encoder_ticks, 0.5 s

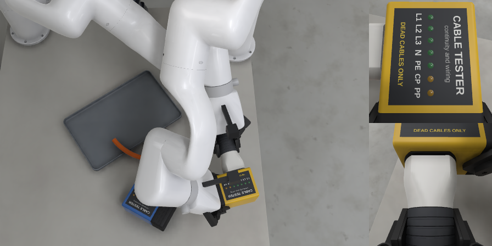R joints 54 48 16 79 -70 41 92, 438 314 108, 64 23 -73, 35 -94 1, 44. L joints 32 31 -20 99 -19 72 132, 567 298 110, -20 53 -83, 94 34 0, 75. Camera 816 247 1134, -39 -4 -92, -9 100 0
2664,2594,2227,2947,1247,2515,3097,44,2409,2404,1823,3171,1835,2871,3550,75

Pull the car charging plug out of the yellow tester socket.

2663,2574,2233,2951,1261,2527,3084,34,2413,2386,1820,3165,1829,2891,3544,65
